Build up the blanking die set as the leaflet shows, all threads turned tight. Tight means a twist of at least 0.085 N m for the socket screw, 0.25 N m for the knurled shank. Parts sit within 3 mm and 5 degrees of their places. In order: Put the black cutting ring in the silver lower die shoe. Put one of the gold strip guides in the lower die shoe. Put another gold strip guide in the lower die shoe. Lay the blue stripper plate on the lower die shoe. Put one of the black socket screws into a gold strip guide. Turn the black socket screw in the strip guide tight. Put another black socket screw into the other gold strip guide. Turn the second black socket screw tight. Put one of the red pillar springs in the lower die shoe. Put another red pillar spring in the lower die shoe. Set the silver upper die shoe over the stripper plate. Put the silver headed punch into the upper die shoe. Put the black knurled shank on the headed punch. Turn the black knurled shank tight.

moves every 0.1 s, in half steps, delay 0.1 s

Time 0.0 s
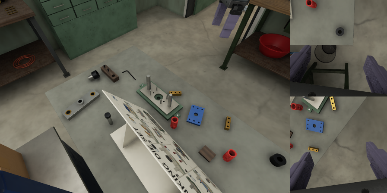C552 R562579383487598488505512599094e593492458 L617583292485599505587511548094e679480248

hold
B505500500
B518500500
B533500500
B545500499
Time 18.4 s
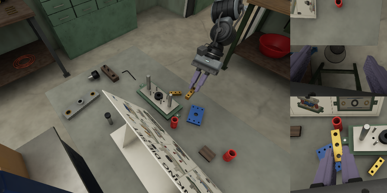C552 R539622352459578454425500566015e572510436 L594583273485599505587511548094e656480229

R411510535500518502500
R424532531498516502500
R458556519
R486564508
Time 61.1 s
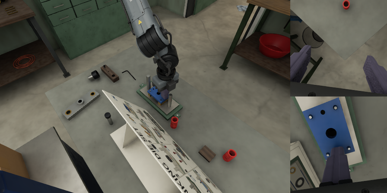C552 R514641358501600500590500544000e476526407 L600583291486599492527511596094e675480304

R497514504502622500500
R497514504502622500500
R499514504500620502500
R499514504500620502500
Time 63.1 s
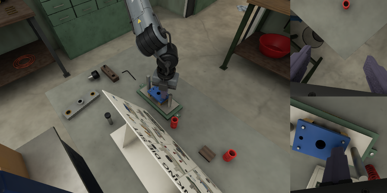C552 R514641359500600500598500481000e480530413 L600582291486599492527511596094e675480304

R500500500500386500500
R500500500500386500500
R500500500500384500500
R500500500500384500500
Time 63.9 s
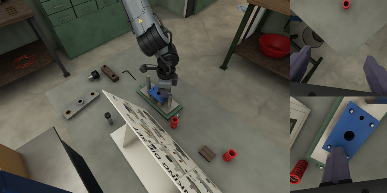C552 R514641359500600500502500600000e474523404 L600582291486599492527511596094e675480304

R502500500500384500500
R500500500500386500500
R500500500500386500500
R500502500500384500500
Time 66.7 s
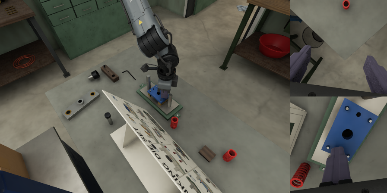C552 R515641359501600500533500594000e476526406 L600583291486599492527511596094e675480304

R496514501502620502500
R496514501500620500500
R497514504500622500500
R497514504500622502500
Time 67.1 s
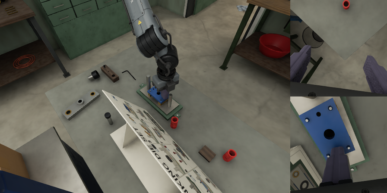C552 R514641358501600500594499534000e479529412 L600583291486599492527511596094e675480304

R497514504500620502500
R497514504500620500500
R499514504500620500500
R499514504502620500500
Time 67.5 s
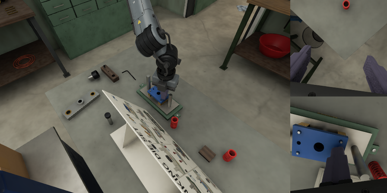C552 R514642358500600500585500448000e485535419 L600582291486599492527511596094e675480304

R500514502500620500500
R500514502500614500500
R500514502500572500500
hold
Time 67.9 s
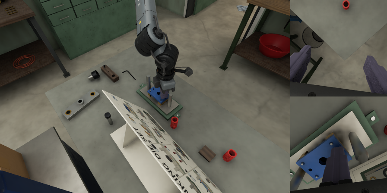C552 R514642359500600500515500401000e497544428 L600583291486599493527511596094e675480304

R502514502500506500500
hold
R502512502
R502504502
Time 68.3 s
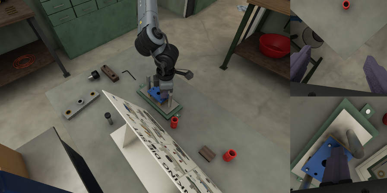C552 R514642359500600500505500400000e499545429 L600583291486599492527511596094e675480304

R502496502500494500500e509506508
R502494502500454500500e494496499
R498498500500410500500
R496498497500392500500
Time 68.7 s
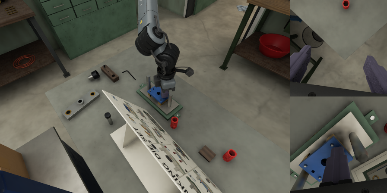C552 R514641359500600500529500404000e499545429 L600582291486599493527511596094e675480304

R498500500500388500500
R502500500500386500500
R500500500500386500500
R498500500500386498500
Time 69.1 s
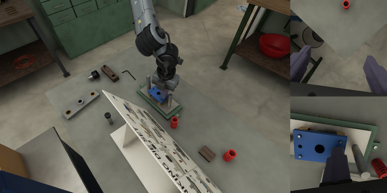C552 R514641359500600500591500459000e487537422 L600582291486599492527511596094e675480304

R500500502500386498500
R500500500500388500500
R500500500500388500500
R500500500500386500500
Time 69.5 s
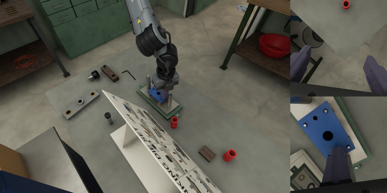C552 R514641359500600500590500543000e480531414 L600582291486599492527511596094e675480304

R500500500500386500500
R500500500500386500500
R500500500500386500500
R500500500500386500500
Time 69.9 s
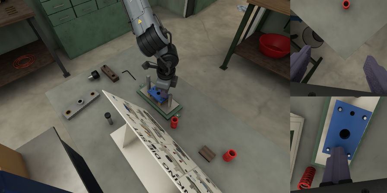C552 R514641359500600500526500597000e476527408 L600582291486599492527511596094e675480304

R500500498500386500500
R500500500500386500500
R500500500500388500500
R500500500500386500500
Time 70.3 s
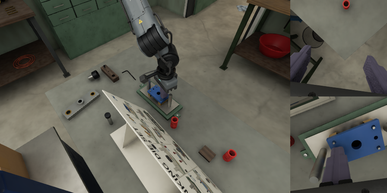C552 R514641359500600500443500582000e474524404 L600582291486599492527511596094e675480304

R502500500500386498500
R502500500500386498500
R498500500500388500500
R500500500500386500500
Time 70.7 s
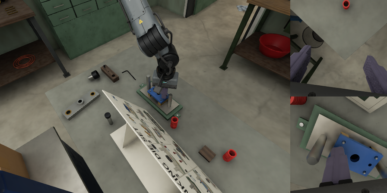C552 R514641359500600500400500510000e473521400 L600582291486599492527511596094e675480304

R500500500500386500500
R500500500500386500500
R500502500500394500500
R500510500500434500500
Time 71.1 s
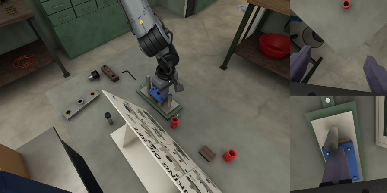C552 R514641359500600500428500431000e472520398 L600582291486599492527511596094e675480304

R500516500500486500500
R502512500500546500500
R502514500500594500500
R502514500500616500500
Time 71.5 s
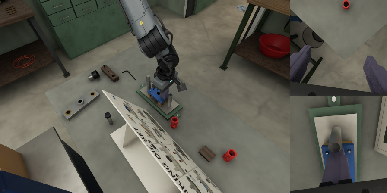C552 R514642359500600500424500435000e473520397 L600583291486599492527511596094e675480304

R500514500500620500500
R500514500500622500500
R500514500500622500500
R500514498500620502500
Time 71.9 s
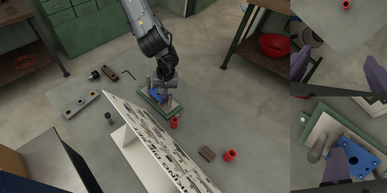C552 R514642359501600500402501518000e473522400 L600583291486599492527511596094e675480304

R498514498500620502500
R498514498500620502500
R498514498500620502500
R498514498500620500500
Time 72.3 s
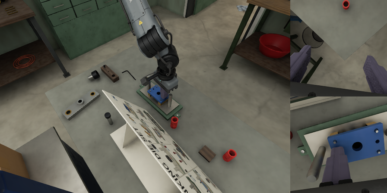C552 R514642359500600501452500588000e475524404 L600583291486599492527511596094e675480304

R496514499500622500500e517524529
R496514499500622502500
R496514499500620502500
R496514499500620502500
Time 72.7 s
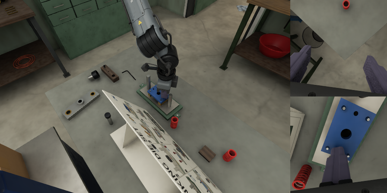C552 R515642359501600500538499592000e477528409 L600583291486599492527511596094e675480304

R496514501500622502500
R496514501500622502500
R496514501500620500500
R496514501500620500500
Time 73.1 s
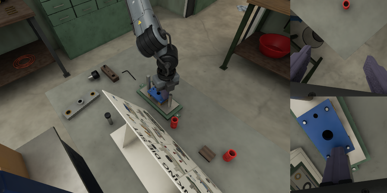C552 R514642358500600500596500528000e482532415 L600583291486599492527511596094e675480304

R497514504500620500500
R497514504502620502500
R497514504502622500500
R497514504500622500500
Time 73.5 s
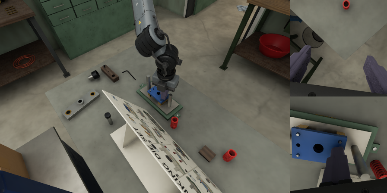C552 R514642358500600500583500443000e490540423 L600582291486599492527511596094e675480304

R499514504500620502500
R499514504500620500500
R499514504500612500500
R499514504502572500500
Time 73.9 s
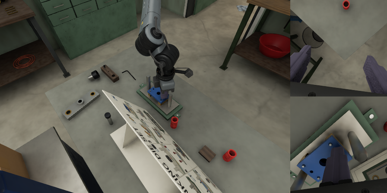C552 R514642358500600500509500400000e506549431 L600582291486599492527511596094e675480304

hold
R502514502500506500500
hold
hold
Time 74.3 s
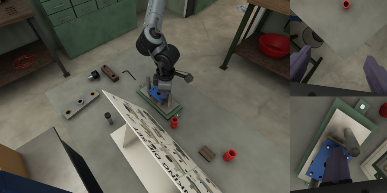C552 R514642358500600500488500401000e513552433 L600583291486599492527511596094e675480304

R502504502
R501496504500494500500e515506505
R502496502500456500500e496496501
R498498502500418500500
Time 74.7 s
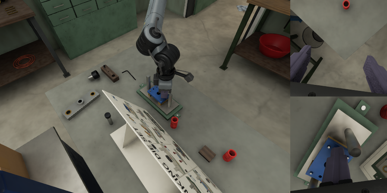C552 R514641359500600500494500400000e514553433 L600583291486599492527511596094e675480304

R494498499500398500500
R498498500500394500500
R502500500500394500500
R500500502500394500500
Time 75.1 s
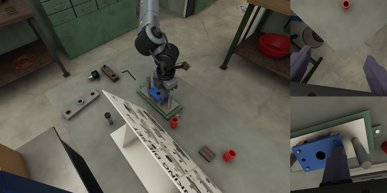C552 R514641359500600500565500424000e502547430 L600582291486599492527511596094e675480304

R498500500500394500500
R500500500500394500500
R502500498500394498500
R500500500500394498500
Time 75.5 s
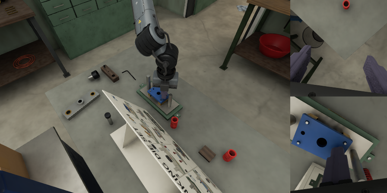C552 R514641359500600500600500495000e490539424 L600582291486599492527511596094e675480304

R498500500500394500500
R500500500500394500500
R502500500500394500500
R500502500500400500500
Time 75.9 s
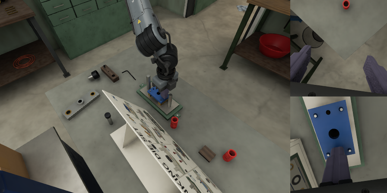C552 R514641359500600500572500569000e482532416 L600582291486599492527511596094e675480304

R500508500500438500500
R500514500500486500500
R502512500500546498500
R502514500500592500500
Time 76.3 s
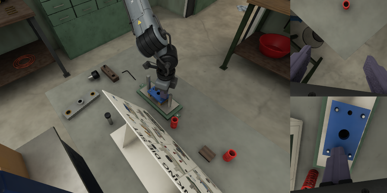C552 R514642359500600500547500588000e479530412 L600582291486599492527511596094e675480304

R502514500500612500500
R502514500500618500500
R502514498500618500500
R500514498500618500500
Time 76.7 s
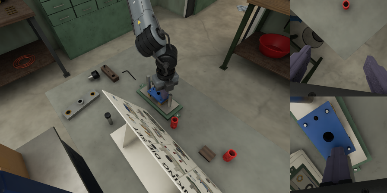C552 R514642359500600501597500526000e484535419 L600583291486599493527511596094e675480304

R500514498500618500500
R500514498500618502500
R498514498498618502500
R498514498498618500500
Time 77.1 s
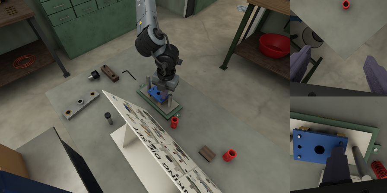C552 R514642359500600501582500443000e495543426 L600583291486599493527511596094e675480304

R498514498500618500500
R496514497500618502500
R496514499500618502500
R496514501500610500500
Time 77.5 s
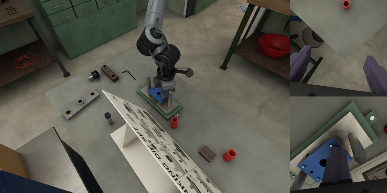C552 R514642358500600500510500400000e513552433 L600583291486599492527511596094e675480304

R498514502500572500500
R497514504
hold
hold
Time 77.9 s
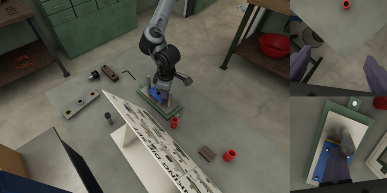C552 R514642358500600500469500405000e526557434 L600583291486599492527511596094e675480304

R499504504
R499496504500496500500e514504500
R499496504500458500500e487494502
R498496502500418500500
R494498501500400502500
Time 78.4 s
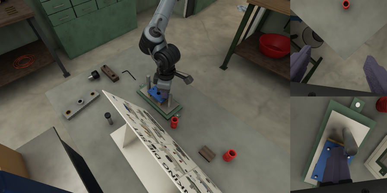C552 R515641359501600500482500402000e526557434 L600583291486599492527511596094e675480304

R498500502500394500500
R502500502500394500500
R500500500500396500500
R500500500500396500500
